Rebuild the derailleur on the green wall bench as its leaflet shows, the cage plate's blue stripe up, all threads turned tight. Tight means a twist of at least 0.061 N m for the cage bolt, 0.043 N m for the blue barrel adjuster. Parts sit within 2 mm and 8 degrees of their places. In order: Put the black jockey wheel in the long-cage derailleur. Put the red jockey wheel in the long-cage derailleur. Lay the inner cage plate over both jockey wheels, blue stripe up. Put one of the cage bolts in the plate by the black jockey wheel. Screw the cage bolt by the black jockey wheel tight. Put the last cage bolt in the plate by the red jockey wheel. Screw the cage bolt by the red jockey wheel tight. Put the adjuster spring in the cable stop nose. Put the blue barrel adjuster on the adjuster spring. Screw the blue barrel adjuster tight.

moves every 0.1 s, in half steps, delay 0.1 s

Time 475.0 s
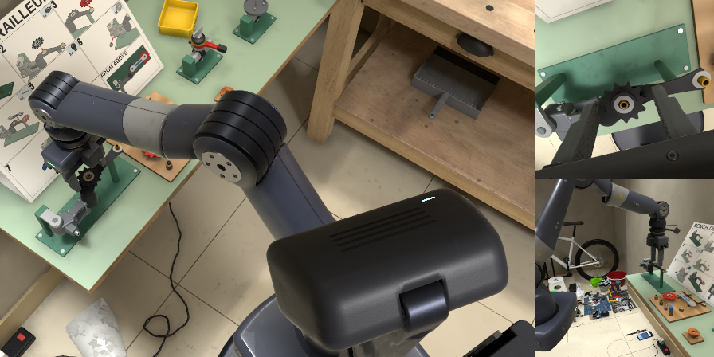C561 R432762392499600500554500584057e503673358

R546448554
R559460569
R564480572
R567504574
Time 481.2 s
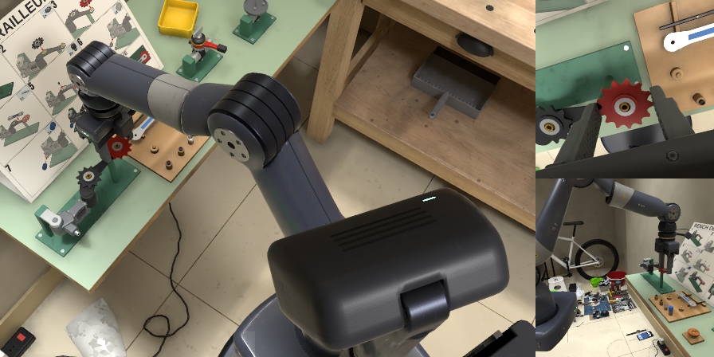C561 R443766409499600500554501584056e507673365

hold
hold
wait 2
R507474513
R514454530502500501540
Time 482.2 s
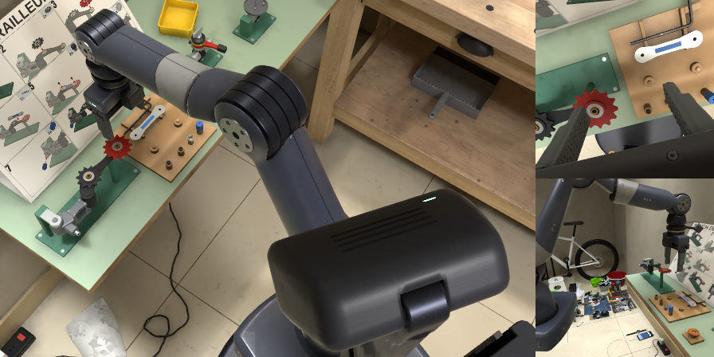C561 R447758422499600500554501584083e509674370

R525574565
R515584535
R508572515
R503548504
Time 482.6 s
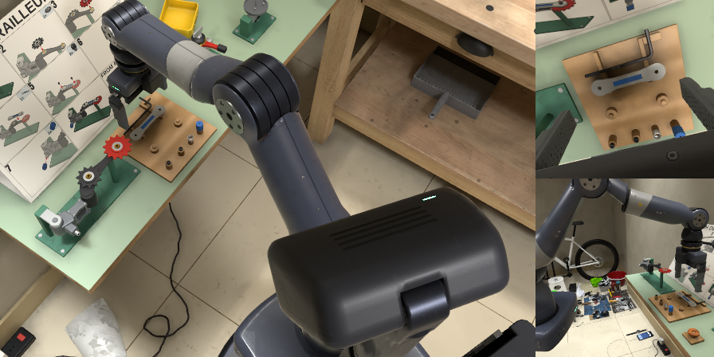C561 R452772436499600500554501584110e507681380

R503522499
hold
hold
hold
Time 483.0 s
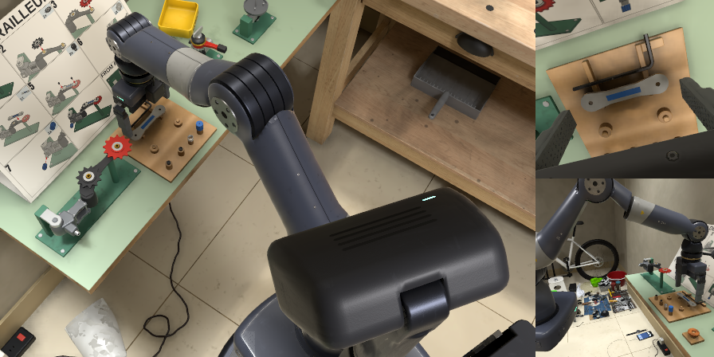C561 R452778437499600500554500584110e506683382

hold
R502514496
R500530496497500501500
R500530496
R503520499
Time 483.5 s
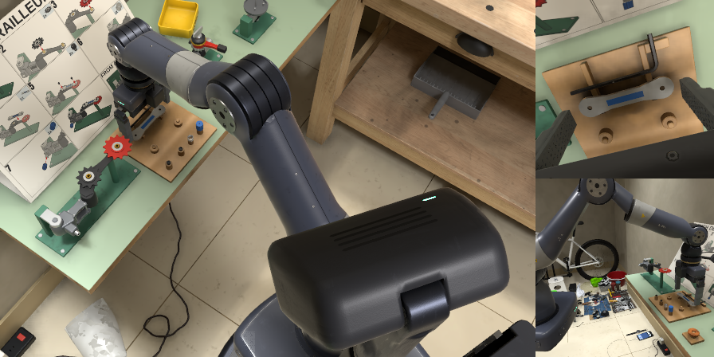C561 R452783437499600499555501584110e505685383

R503510499
hold
hold
R503498499500500500489
hold
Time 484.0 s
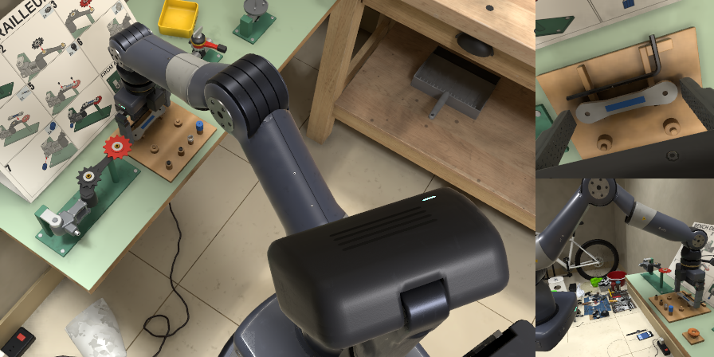C561 R452785437499600499555501584110e504686384

hold
hold
hold
hold
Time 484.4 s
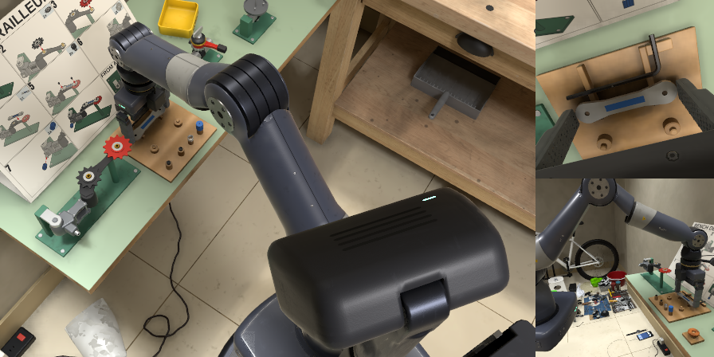C561 R452785437499600499555501584099e504686384

hold
hold
hold
R503494499
R501490498500500500511
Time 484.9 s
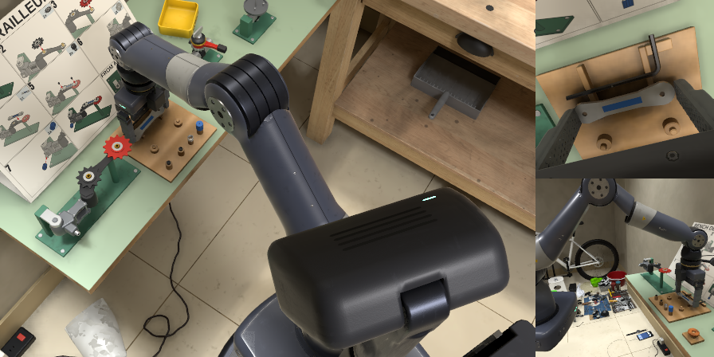C561 R452785437499600499555502584099e504686384

R499490497
R500494496
R500496496
hold
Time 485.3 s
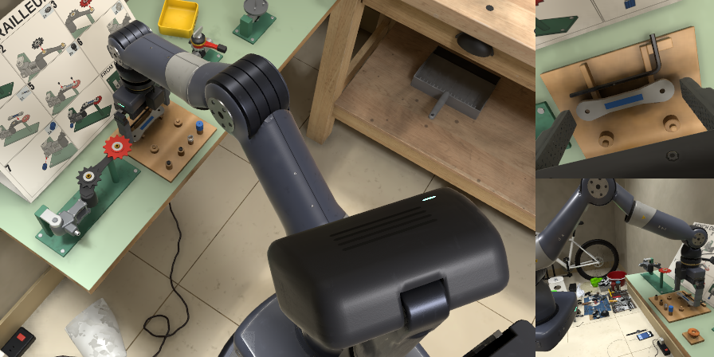C561 R452783436499600499555501584110e504685383

hold
hold
R503498499
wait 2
R503506499
R502512501503498499500
R502508501
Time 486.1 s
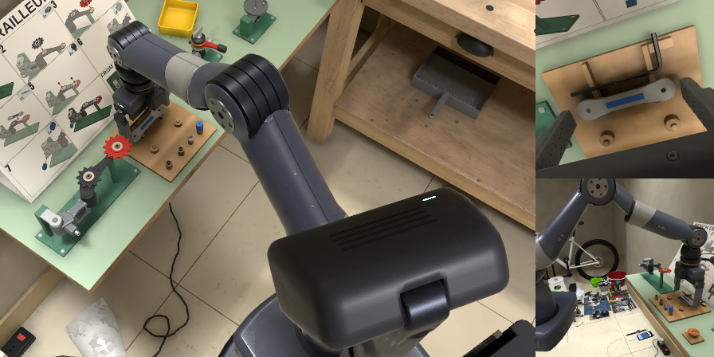C561 R452784436499600499555501584110e504685383

R501502498
hold
hold
hold
R503498499499500502489
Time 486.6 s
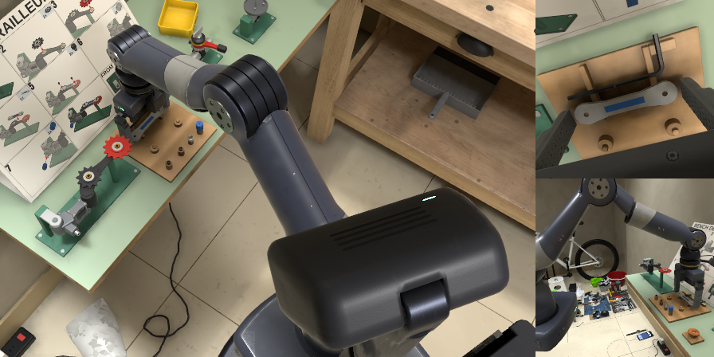C561 R452785436500600500554500584110e504686383

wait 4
R503498499500500500494
hold
hold
R501474498
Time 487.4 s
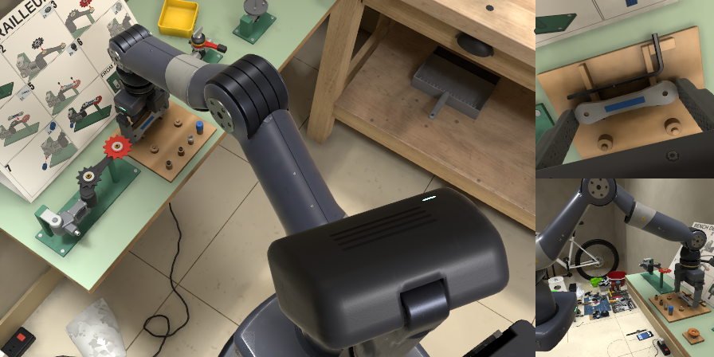C561 R452785436499600499554501584104e504686383

R499446497
R497418494
R494406486
R488402471
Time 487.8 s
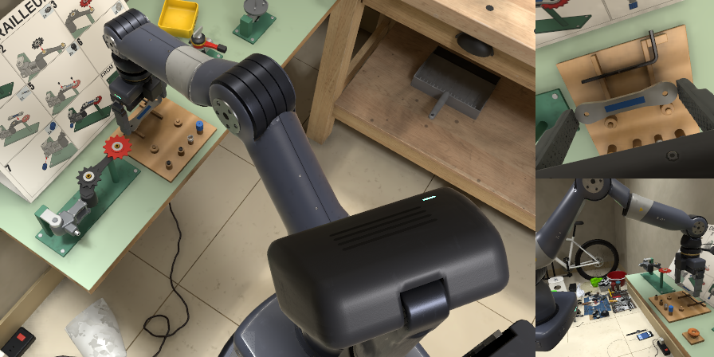C561 R451772435499600500554501584104e506682380

R481410458501502498500
R472426442
R462446426
R459474415
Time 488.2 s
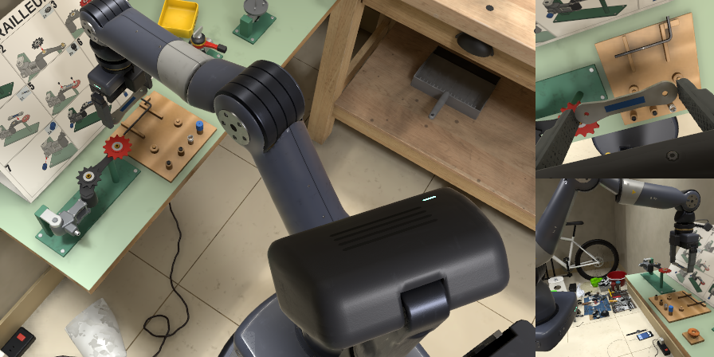C561 R445753422500600500554500584104e508674370

R456498411
R460518420
R469528434
R481530458
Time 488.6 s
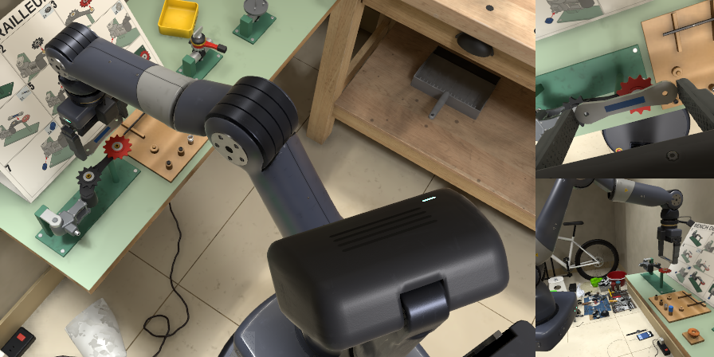C561 R437755406500600500554500584104e506673363

R491526479
R497516492
hold
R503498499
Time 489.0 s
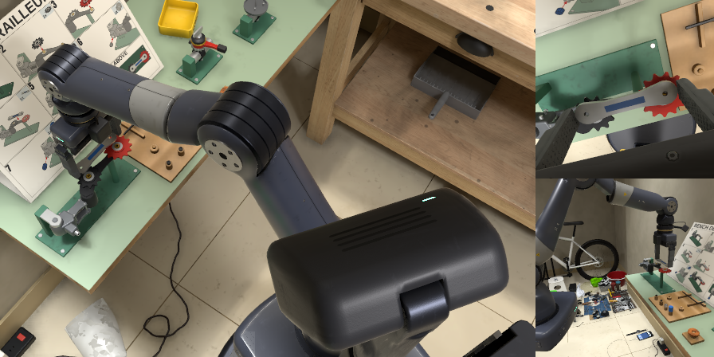C561 R435760402500600500554500584104e504673362

hold
hold
R513506493499502502500
R520512488
R516514490
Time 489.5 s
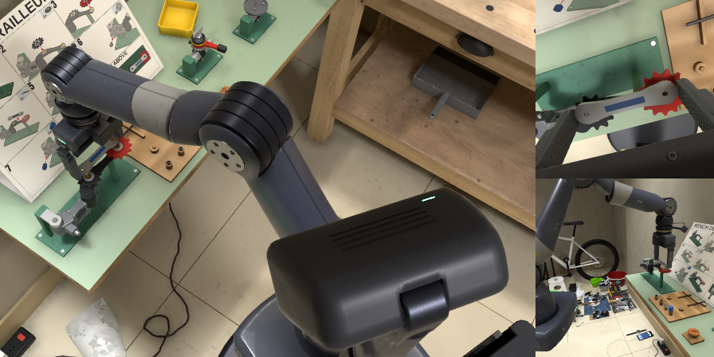C561 R436761401499600499555501583104e504673361

R509512496
R505510498
R503506499
hold
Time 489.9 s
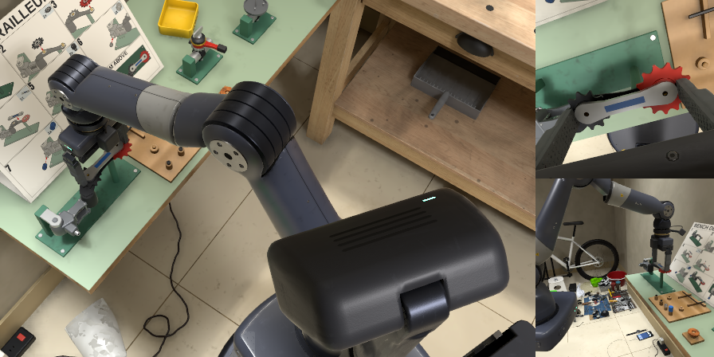C561 R437764400499600499555501583104e505672361

hold
R503502499500500500510
hold
hold
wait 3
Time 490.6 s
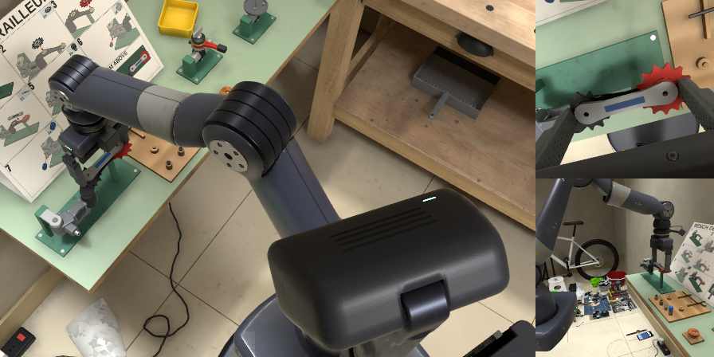C561 R437764400499600499555501583110e505672361

hold
hold
R510478503500488500500
R520462508500474500500
R549478519500452500500
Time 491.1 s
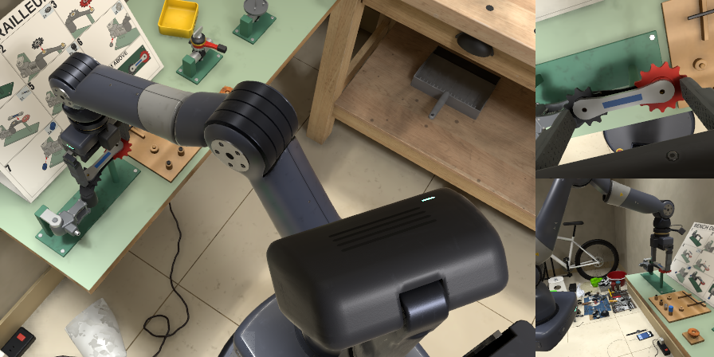C561 R439762400499600499550501587110e506672361

R577510529500430500460
R588534535499418502460
R584546533499418502460
R574550527500422500460
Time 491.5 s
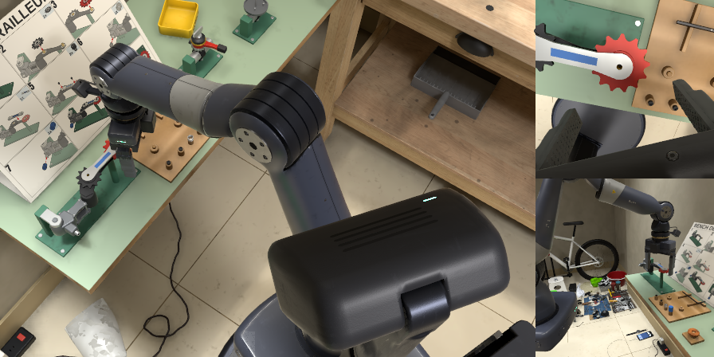C561 R456767408499600499491501600088e515667363

R560548523502432501460
R537542515502454501460
R517530507501476498460
R506516501501490498460
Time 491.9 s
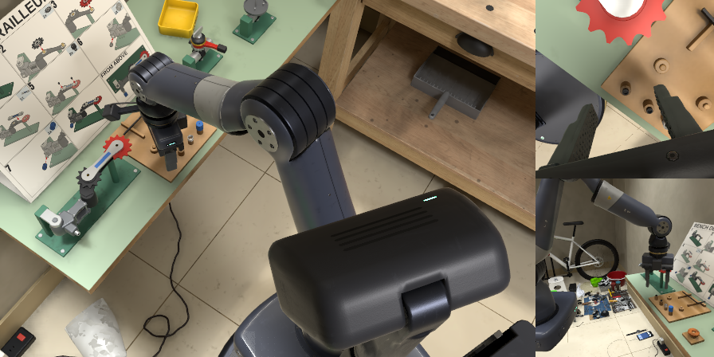C561 R465775412499600499457500590056e517668365

R503504499500498500467
hold
hold
hold
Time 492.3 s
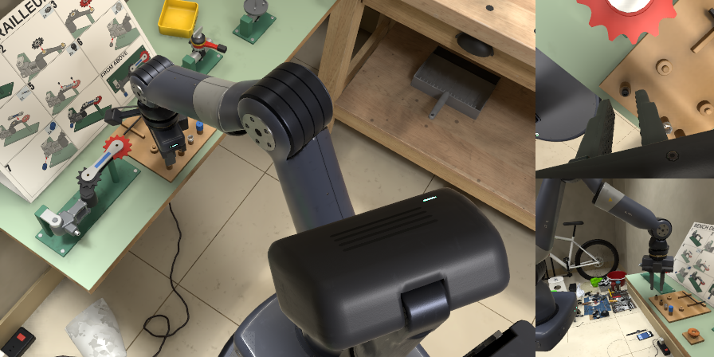C561 R465777412499600499455500589020e516668366

hold
R503516499
R502532501503498499500
R502534501
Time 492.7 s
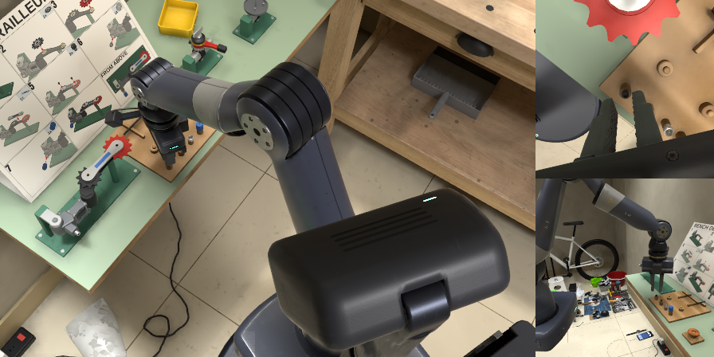C561 R465779412499600499455500589019e516669366

R503524499
R503512499
hold
hold
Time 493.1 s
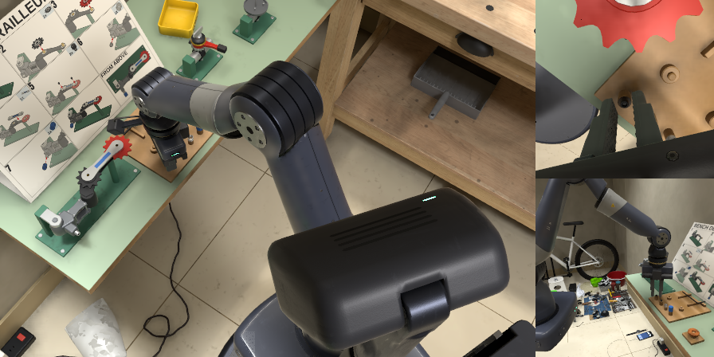C561 R465784412500600500454500589019e514671368

R502498501500500500481
hold
hold
hold
R501500498
